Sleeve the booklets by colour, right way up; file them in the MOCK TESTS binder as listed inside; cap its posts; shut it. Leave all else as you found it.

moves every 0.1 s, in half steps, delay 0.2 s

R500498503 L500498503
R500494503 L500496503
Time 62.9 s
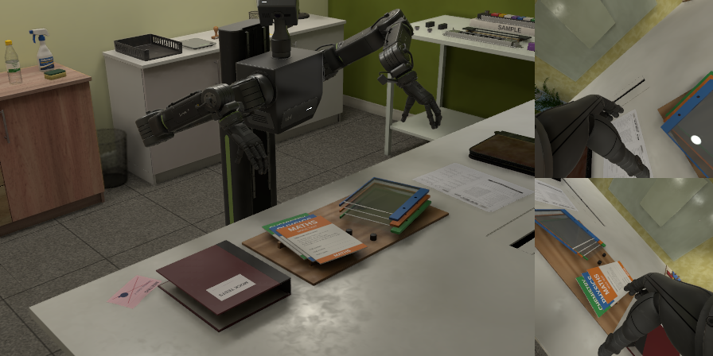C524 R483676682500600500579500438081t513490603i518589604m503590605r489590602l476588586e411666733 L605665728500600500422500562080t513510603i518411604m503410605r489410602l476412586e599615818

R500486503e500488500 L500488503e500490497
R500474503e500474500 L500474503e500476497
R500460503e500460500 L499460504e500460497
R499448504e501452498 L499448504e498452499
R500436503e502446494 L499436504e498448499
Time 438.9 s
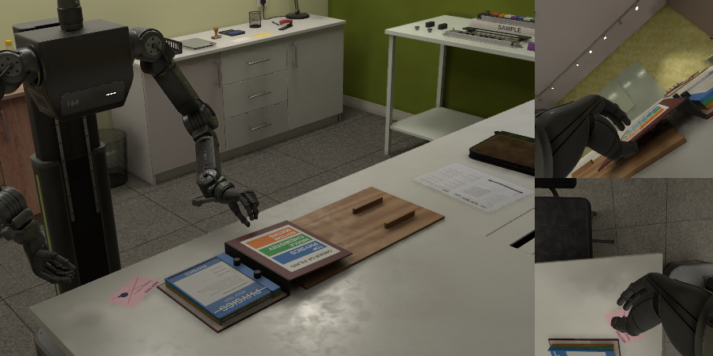C524 R382698583592538488463593505018t512524605i518554605m504555605r489555602l477557592e291640628 L482712667548563439454577544024t512479604i519442606m505443605r492466555l483467549e439676775

L536502462503498497500t500497500i500503500m500503500
L525486471507500485500t501492498i500504499m500504499
L510472485514500472500t500498500i500502500m500502500
L500462494517500462500t501493498i500504499m500503499
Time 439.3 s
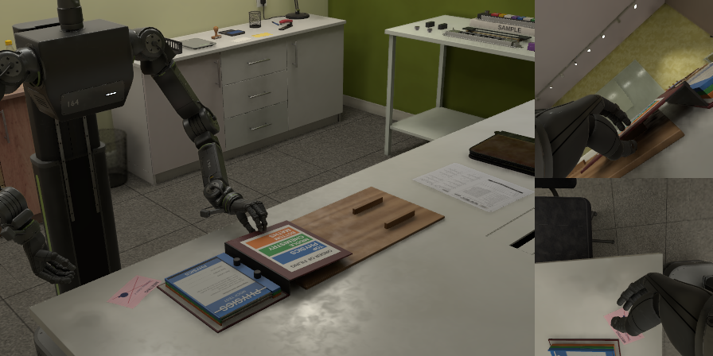C524 R382698583592538488463593505018t512524605i518554605m504555605r489555602l477557592e291640628 L488716661549563439455578545021t513478604i519444606m505444605r492466555l483467549e441676766

L494458498518502458500t501484495i499508497m500507497r500500498l500500498
L493458496518502455500t502479493i499510497m500509496
L490460494517504456500t500506502i501496501m500497501r500500501l500500501
L488462492518504458500t499511503i501494502m500495502
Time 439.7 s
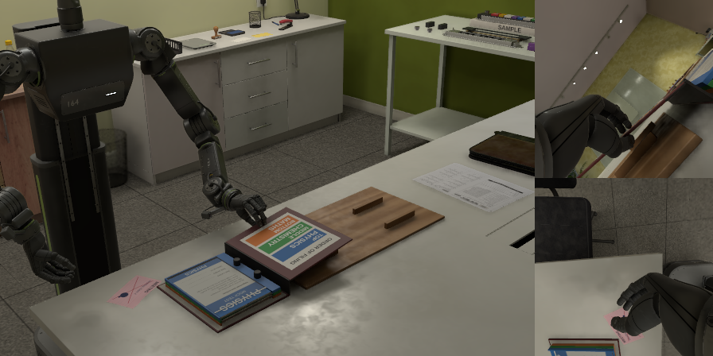C524 R382698583592538488463593505018t512524605i518554605m504555605r489555602l477557592e291640628 L489709659562556445474580553006t513468602i519450604m505449603r492466554l482467548e441676765

L487462491520506459500t499512503i501493502
L485462490521506457500t500507501i500498501m500498501
L484464488518508458500
L482466487520510459500
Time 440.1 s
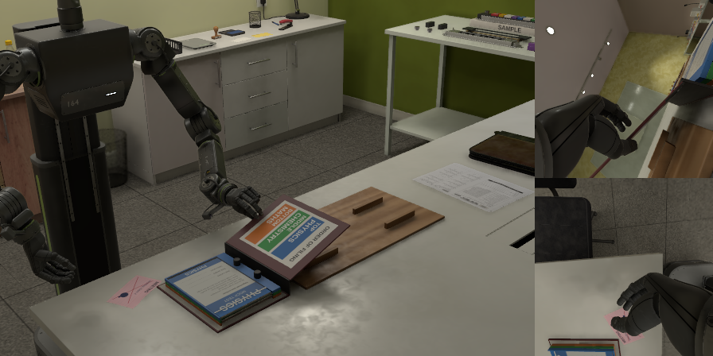C524 R382698583592538488463593505018t512524605i518554605m504555605r489555602l477557592e291640628 L487702658574545449496577563022t513479605i520444606m505445605r492466556l482467550e442676765

L481468486520510459500t499498500
L476470485523510459500t499497500
L475470483521510460500t499496500
L475472481521512460500t499496500
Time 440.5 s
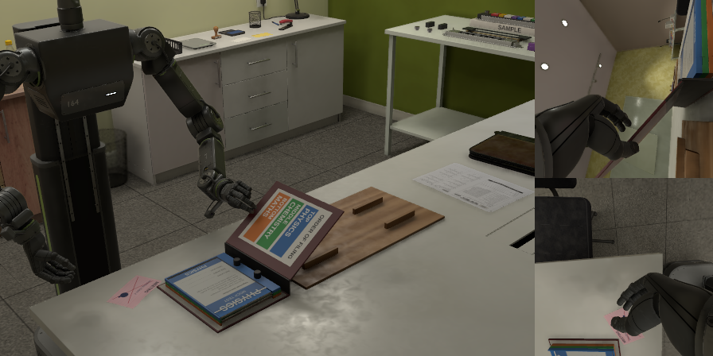C524 R382698583592538488463593505018t512524605i518554605m504555605r489555602l477557592e291640628 L484696655581531450519567572023t513481605i520445606m505445605r492466556l482467550e444675765

L475474481521512460500t500496499
L473478479523514462500t500496499
L473480479524514463500
L472482478524514463500t500497499
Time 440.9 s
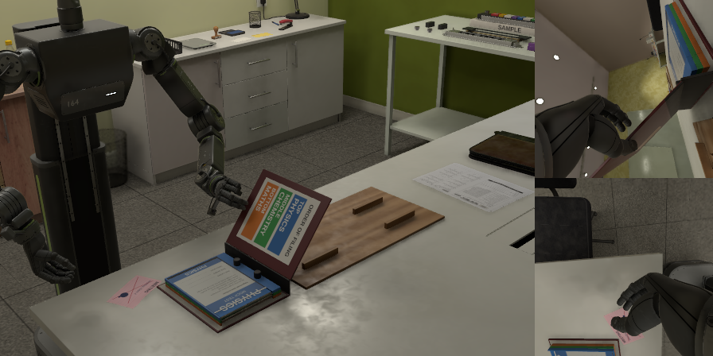C524 R382698583592538488463593505018t512524605i518554605m504555605r489555602l477557592e291640628 L480691651584517448538549578020t512477605i520445606m505445605r492466556l482467550e445674765

L470486477524514463500
L470488477526514464500
L470490477527514465500e502500489
L470492477527516465500
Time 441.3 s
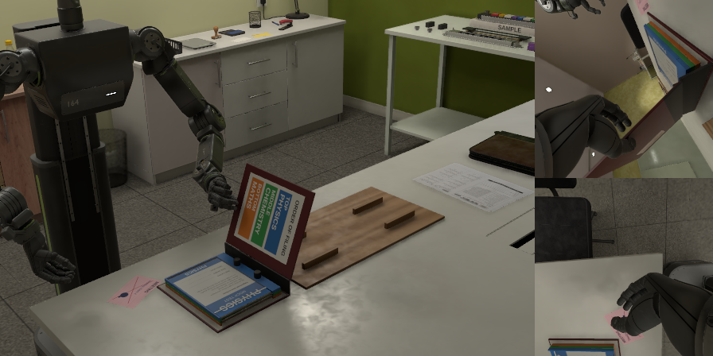C524 R382698583592538488463593505018t512524605i518554605m504555605r489555602l477557592e291640628 L474688647582507443554526580017t512475604i520445606m505445605r492466556l482467550e446674764

L468494475529516464500t500501500
L468496475530516465500
L468500475532516467500
L472506478533514468500
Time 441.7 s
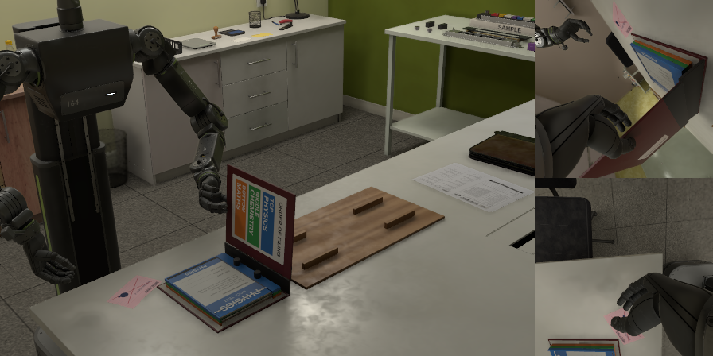C524 R382698583592538488463593505018t512524605i518554605m504555605r489555602l477557592e291640628 L469687642577500436564500577017t512475604i520445606m505445605r492466556l482467550e448672762

L472508478532514469500
L472510478532514469500
L473512479535514469500
L474514478536514471500
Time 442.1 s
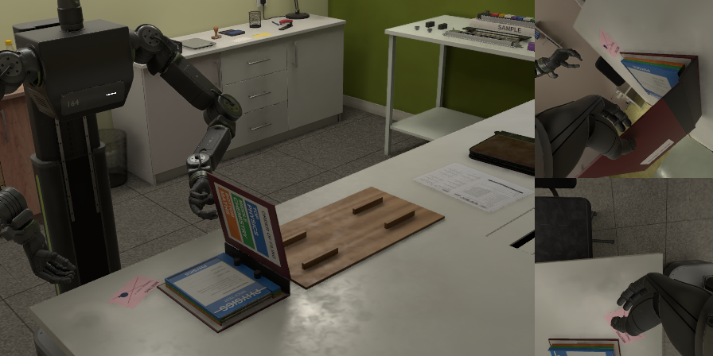C524 R382698583592538488463593505018t512524605i518554605m504555605r489555602l477557592e291640628 L463687637571498430567473569018t512475604i520445606m505445605r492466556l482467550e459663755

L476518479536514471500m500501500
L476520479536512473500
L476520482536512473500
L476522482536512473500
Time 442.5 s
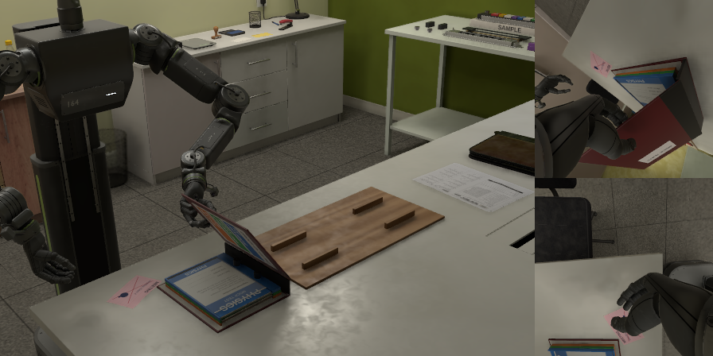C524 R382698583592538488463593505018t512524605i518554605m504555605r489555602l477557592e291640628 L458691632565501424565447554018t512475604i520445606m505445606r492466556l482467550e467653745

L478524483539510473500
L480526483539510473500m500501499
L481528486539508473500
L482530487539508476500
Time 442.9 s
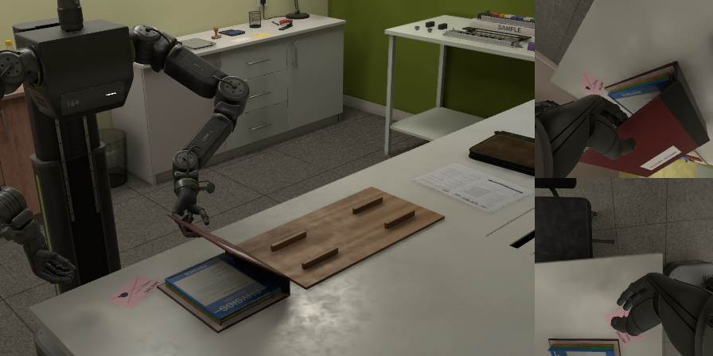C524 R382698583592538488463593505018t512524605i518554605m504555605r489555602l477557592e291640628 L454695628560508421557426536018t512475604i520445606m505445606r492466556l482467550e468644733

L484532488539506476500m500501500
L485532490539506476500m500502500e466460423
L487532491539506476500e459466425
L488532492538504477500m500502499e456484438
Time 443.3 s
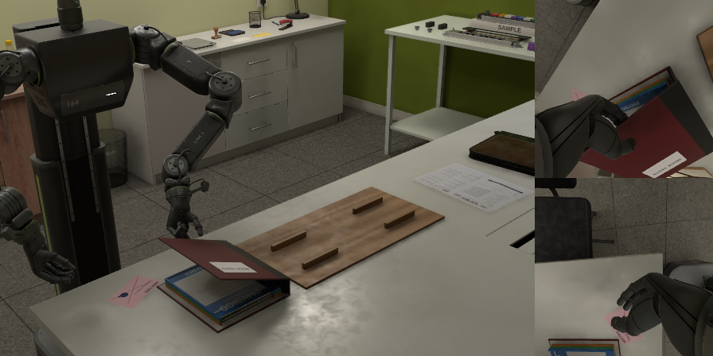C524 R382698583592538488463593505018t512524605i518554605m504555605r489555602l477557592e291640628 L451701626558518421545412514018t512475604i520445606m505445605r492466556l482467550e465636720

L490534496540502479500e452504448
L491536498540502479500e448512453
L491532498535502481500
L493522499525502487500
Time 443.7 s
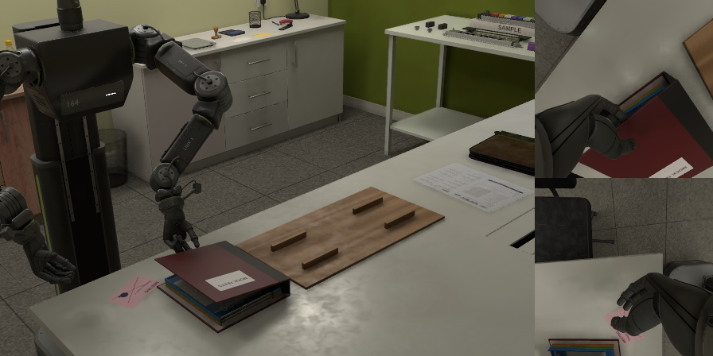C524 R382698583592538488463593505018t512524605i518554605m504555605r489555602l477557592e291640628 L449708624560528425532406491017t512475604i520445606m505446605r492466556l482467550e458633709

hold
Lm500499500
hold
L500498503
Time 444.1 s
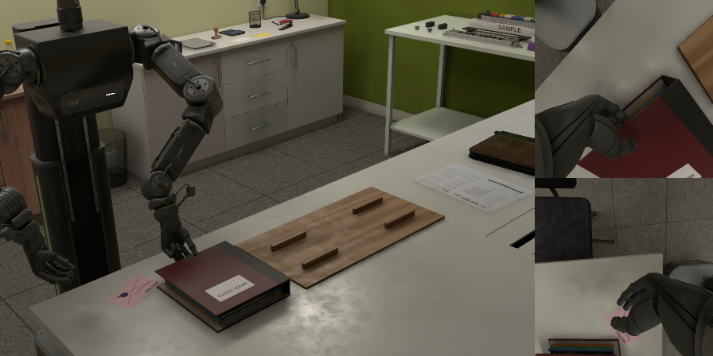C524 R382698583592538488463593505018t512524605i518554605m504555605r489555602l477557592e291640628 L448712623561534428525406477017t512475604i520445606m505446605r492466556l482467550e452634703

hold
hold
Rt500495499i500506500m500505500r500505500l500505500 L490498515
Rt500489499i500511500m500511500r500511500l500511500 L481498525e508508509
Rt500488500i500512500m500512500r500512500l500512500 L470498538e513518519
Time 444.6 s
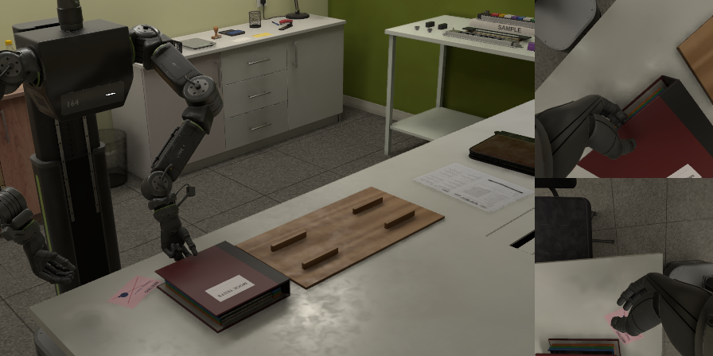C524 R382698583592538488463593505018t512524605i518554605m504555605r489555602l477557592e291640628 L448712624561534428525406477017t512475604i520445606m505445605r492466556l482467550e451634703

L466496542t500504500i500497499m500497500e513516519
L466482542t500509500i500492499m500491500e515502516
L470462538t500513501i500488500m500487501
L478432526
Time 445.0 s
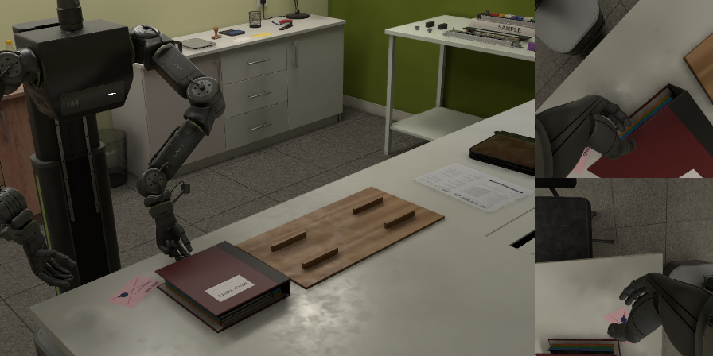C524 R382698583592538488463593505042t512512604i518567605m504567605r489567602l477569592e291640628 L443712629561534428525406477019t512476604i520444606m505445605r492466556l482467550e454636706

L487416518m500495500
L495432509i500498500
L499462504
hold
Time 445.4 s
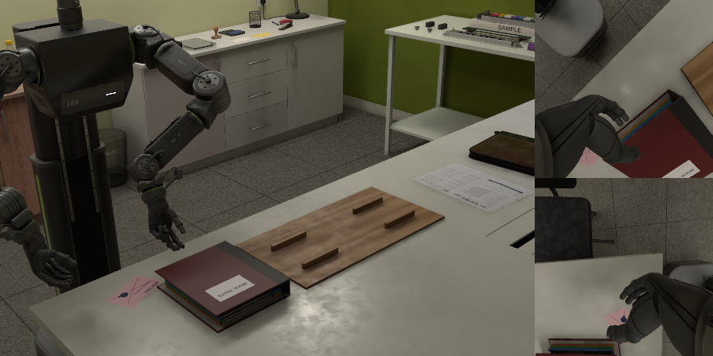C524 R382698583592538488463593505044t512511605i518568605m504568605r489568602l477570592e291640628 L439702634561534428525406477043t512488605i520433606m505432606r492466556l482467550e458631708

hold
hold
hold
hold
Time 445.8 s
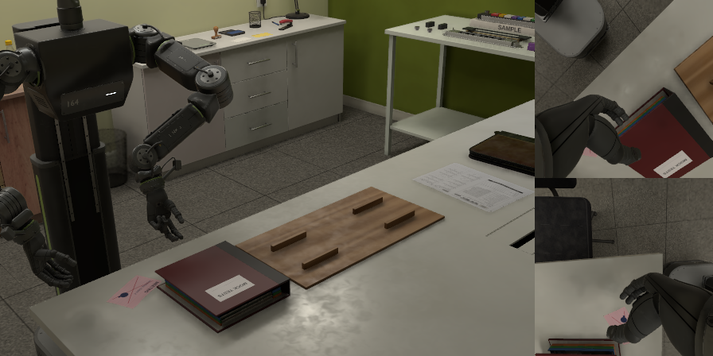C524 R382698583592538488463593505044t512511605i518568605m504568605r489568602l477570592e291640628 L439698634561534428525406477044t512489605i520432605m505432605r492466556l482467550e459628708

hold
hold
hold
hold
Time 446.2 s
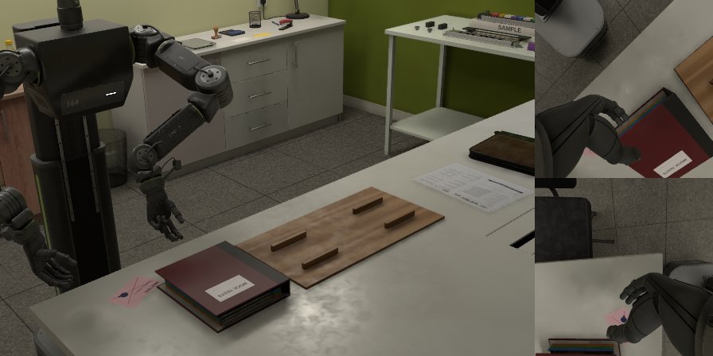C524 R382698583592538488463593505044t512511605i518568605m504568605r489568602l477570592e291640628 L439698634561534428525406477044t512489605i520432605m505432605r492466556l482467550e459628708

hold
hold
hold
hold
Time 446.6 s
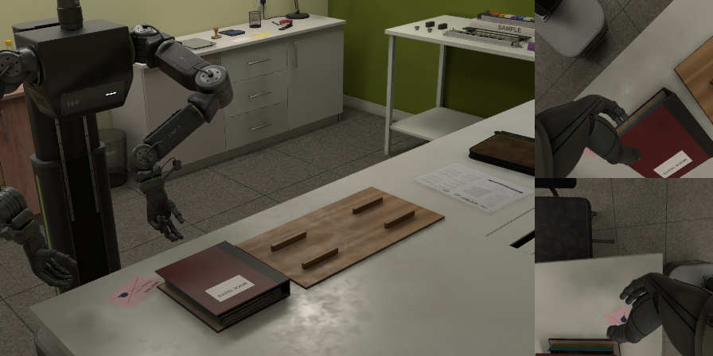C524 R382698583592538488463593505044t512511605i518568605m504568605r489568602l477570592e291640628 L439698634561534428525406477044t512489605i520432605m505432605r492466556l482467550e459628708

done
